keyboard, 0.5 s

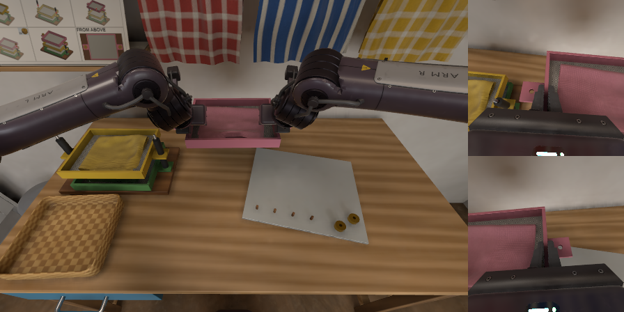R 118 367 490, -1 67 74, 100 0 1, 8. L -126 367 487, -2 67 75, 100 1 1, 8. Base. Head 0 47. Camera 594, 0 73 68, 100 0 0

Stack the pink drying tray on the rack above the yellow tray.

R> a1 x8 L> a1 x8 B -24 146 0.0
